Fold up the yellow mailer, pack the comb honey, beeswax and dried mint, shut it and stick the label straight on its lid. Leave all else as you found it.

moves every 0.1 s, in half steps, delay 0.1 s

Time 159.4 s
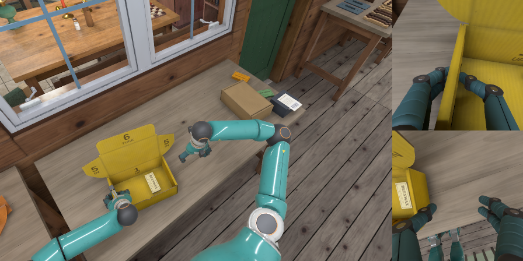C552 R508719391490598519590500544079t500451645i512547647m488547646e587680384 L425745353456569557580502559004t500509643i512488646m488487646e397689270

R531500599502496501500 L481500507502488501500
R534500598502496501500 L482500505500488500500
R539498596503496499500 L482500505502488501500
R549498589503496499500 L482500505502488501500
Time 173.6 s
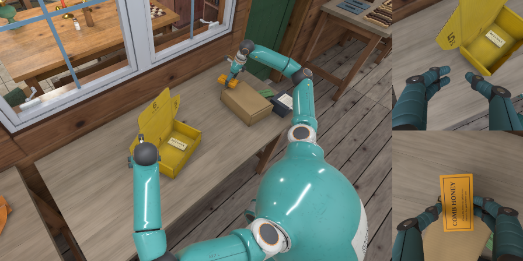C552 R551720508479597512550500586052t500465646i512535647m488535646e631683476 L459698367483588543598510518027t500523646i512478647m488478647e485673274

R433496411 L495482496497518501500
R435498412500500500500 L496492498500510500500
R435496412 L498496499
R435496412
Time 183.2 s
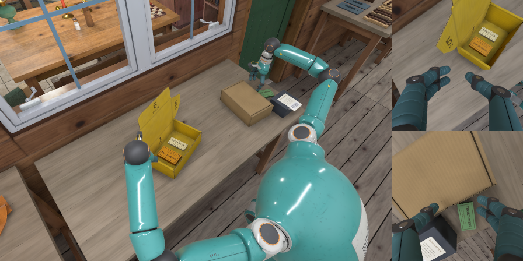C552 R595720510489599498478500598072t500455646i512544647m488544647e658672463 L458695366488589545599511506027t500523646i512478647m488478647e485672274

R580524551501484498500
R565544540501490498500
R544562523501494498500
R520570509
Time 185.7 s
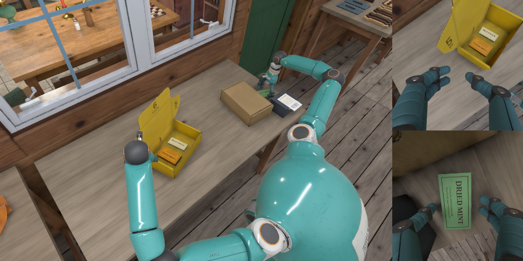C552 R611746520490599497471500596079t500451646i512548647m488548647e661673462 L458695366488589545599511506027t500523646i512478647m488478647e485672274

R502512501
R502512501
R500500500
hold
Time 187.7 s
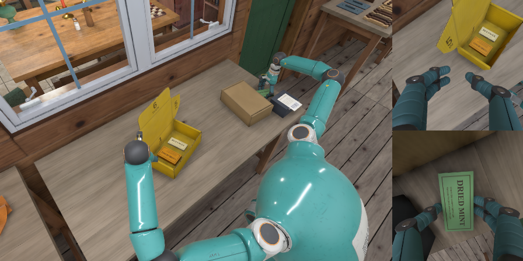C552 R612747520490599497471500596057t500463646i512536647m488537647e661673462 L458695366488589545599511506027t500523646i512478647m488478647e485672274

Ri500501500m500495500
Rt500502500i500499500m500499500
Rt500506499i500496499m500498499
Rt500510498i500493499m500496499
Rt500510498i500492499m500494499
Rm500493499
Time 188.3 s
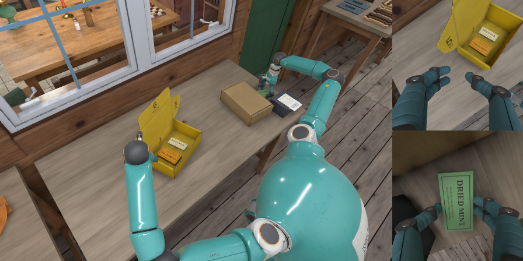C552 R612747520490599497471500596055t500464645i512535646m488536646e661673462 L458695366488589545599511506027t500523646i512478647m488478647e485672274

Rt500509499i500492499m500492499
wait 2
R501484498
R501466498
R503442499500502500500
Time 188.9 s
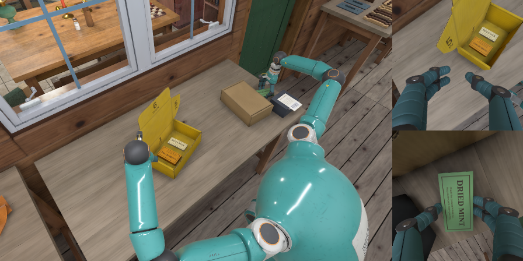C552 R612744519490599497471500596054t500464645i512535646m488535646e661672462 L458695366488589545599511506027t500523646i512478647m488478647e485672274

R504424497500504500500
R502412490498508499500
R496410480498514499500
R471434469501516498500
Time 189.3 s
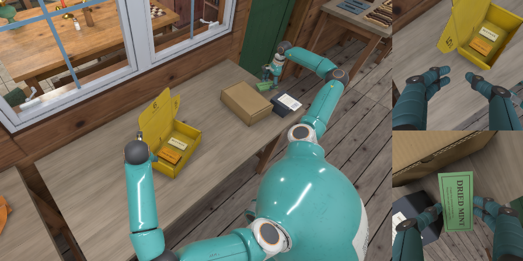C552 R612726517490599497477500597054t500464645i512535646m488535646e663670459 L458695366488589545599511506027t500523646i512478647m488478647e485672274

R442464459501518498500e496502505
R420484454500518500500e486512516
R410494451500518500500e475510521
R405498449500520500500
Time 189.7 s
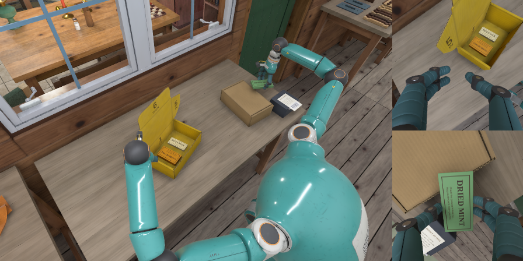C552 R597721508490600499490500599054t500464645i512535646m488535646e660671461 L458695366488589544599511506027t500523646i512478647m488478647e485672274

R403500448500520500500
R405500449499520502500
R405498449499520502500
R405498449500520500500
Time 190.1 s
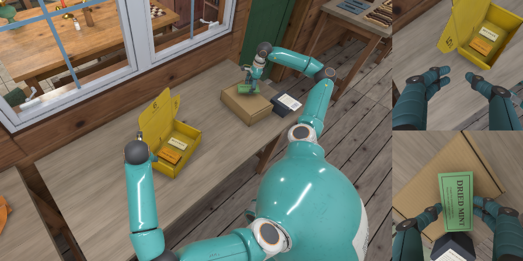C552 R576720496490599500505500600054t500464645i512535646m488535646e650675469 L458695366488589544599511506027t500523646i512478647m488478647e485672274

R407498450500518500500
R406498447499518502500
R407498448499520502500
R407498450500520500500e407522520
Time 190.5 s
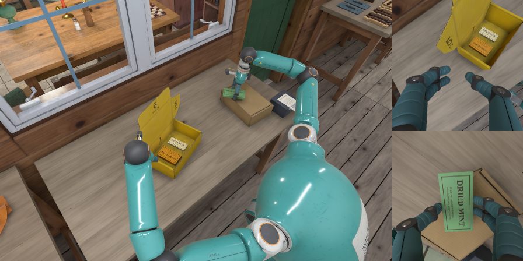C552 R555720485490599502519500598054t500464645i512535646m488535646e633682476 L458695366488589544599511506027t500523646i512478647m488478647e485672274

R405498449500520500500
R406498447502520501500
R407500448502518501500
R407498450500518500500
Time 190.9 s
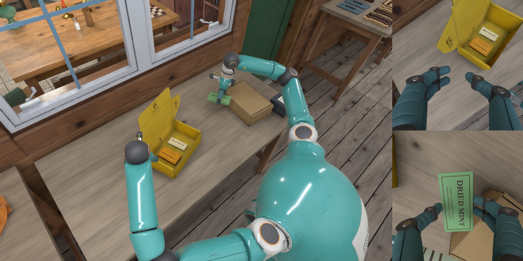C552 R535719474490599503533500594054t500464645i512535646m488535646e611686478 L458695366488589544599511506027t500523646i512478647m488478647e485672274

R407498448500518500500
R414500438502516501500e410498475
R426500428501512503500e418492473
R435500417501508503500e430484470
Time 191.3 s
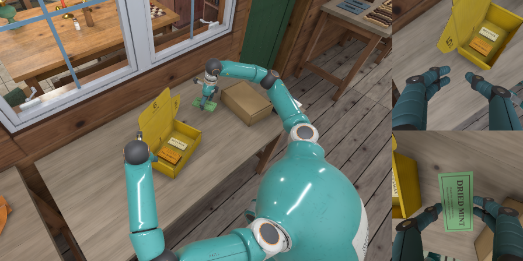C552 R516719461491599504544500590054t500464645i512535646m488535646e591686473 L458695366488589544599511506027t500523646i512478647m488478647e485672275

R441502413e434482467
R443502409500502500500
R443502409499504502500
R443502409499504502500
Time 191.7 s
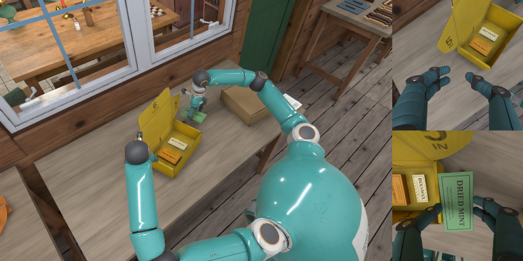C552 R503720442491599505546500589054t500464645i512535646m488535646e575684465 L458695366488589544599511506027t500523646i512478647m488478647e485672274

R443502409500504500500
R443502409500504500500
R443502409
R443502409499502502500
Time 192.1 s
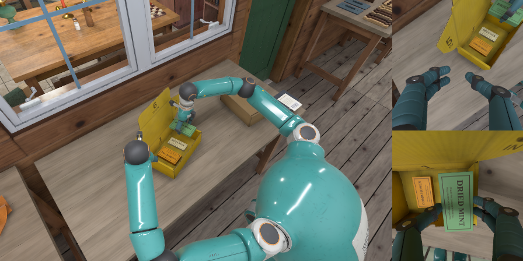C552 R491720422491600505549500587054t500464645i512535646m488535646e560683452 L458695366488589544599511506027t500523646i512478647m488478647e485672274

R444506412499504502500
R451522422
R463542438502502501500
R478562463
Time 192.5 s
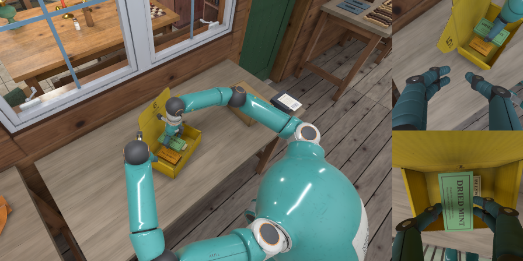C552 R480725405491599505551500586054t500464645i512535646m488535646e549684437 L458695366488589544599511506027t500523646i512478647m488478647e485672274

R490572484
R497562496
R500544500
R502522501
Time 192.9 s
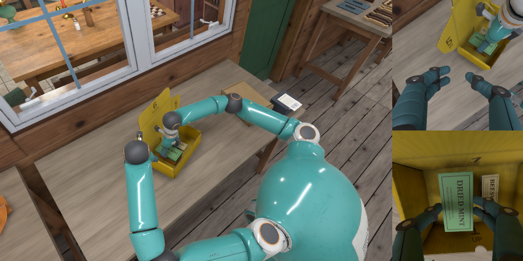C552 R479738403491599506551500586054t500464645i512535646m488535646e548691437 L458695366488589545599511506027t500523646i512478647m488478647e485672274

hold
hold
hold
R500502500
R500506500
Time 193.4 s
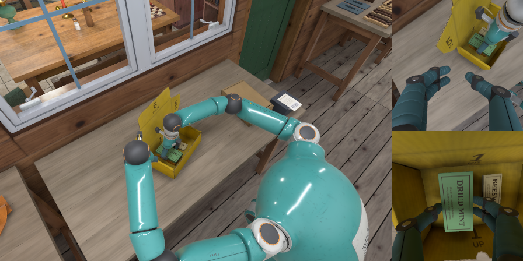C552 R479739403491599505551500586054t500464645i512535646m488535646e548691438 L458695366488589545599511506027t500523646i512478647m488478647e485672274

R500510500
R500512500
R500512500
R500512500
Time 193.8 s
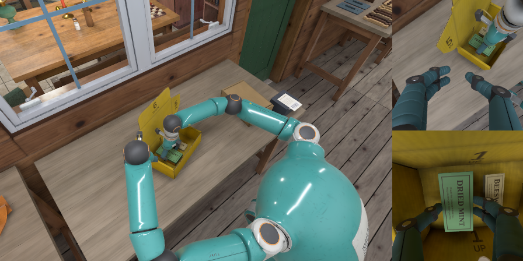C552 R479741403491599505551500586054t500464645i512535646m488535646e548693438 L458695366488589545599511506027t500523646i512478647m488478647e485672274

R501512498
R500500500
hold
hold
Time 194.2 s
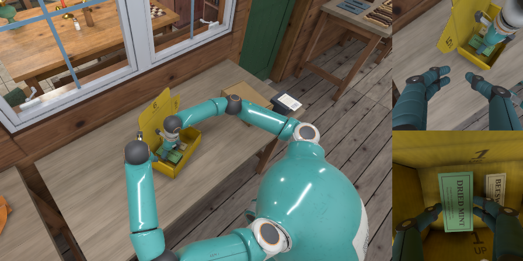C552 R479742403491599505551500586054t500464645i512535646m488535646e548693438 L458695366488589545599511506027t500523646i512478647m488478647e485672274

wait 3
Rt500508499i500494499m500495500
Rt500503500i500497500m500498500
Rt500499500i500501500m500501500
Rt500498500i500502500m500502500
Rt500497500i500503500m500503500
Rt500496500i500504500m500504500
Rt500494500i500506500m500505500
Rt500496500
Ri500503500m500503500
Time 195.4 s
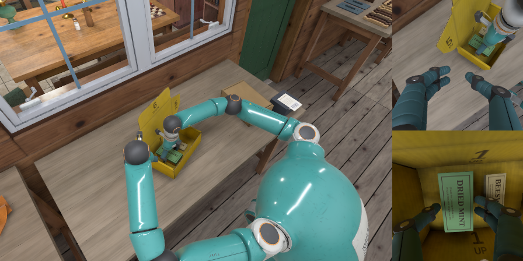C552 R479742403491599505551500586067t500457645i512541647m488541646e548693438 L458695366488589545599511506027t500523646i512478647m488478647e485672274

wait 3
R500498500
R501484498
R501468498
R502464501
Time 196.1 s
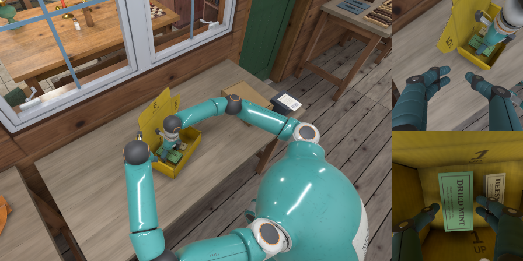C552 R479739403491599505551500586068t500457645i512542647m488542646e548691437 L458695366488589545599511506027t500523646i512478647m488478647e485672274

R502470501
R500480500
hold
hold
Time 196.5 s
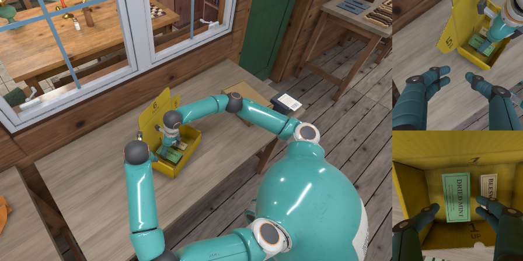C552 R479734403491599505551500586068t500457645i512542647m488542646e548689437 L458695366488589545599511506027t500523646i512478647m488478647e485672274

hold
R502480501t500507500i500493500m500493500 L501498503500506500500
R506456505t500512500i500488500m500488500 L501496507499514502500
R522442524t500512500i500488500m500488500 L502494510496522503500
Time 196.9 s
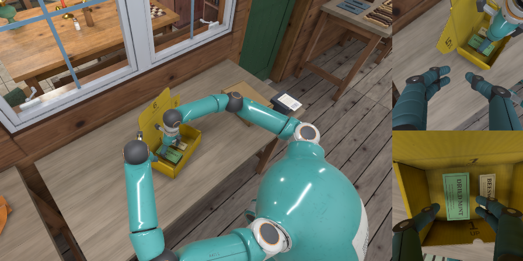C552 R480729403491599505551500586058t500462646i512537647m488537646e548686437 L458694367489589545599511501027t500523646i512478647m488478647e485672275

R541444544t500512500i500488500m500488500 L504492515496528503500
R555452561e550470563 L505490518496532503500e497500516
R560464575t500509498i500493499m500494499e560468570 L501490516496532503500e493498530
R559472585t500503500i500497500m500498500e564478570 L493490519495530502500e492496540
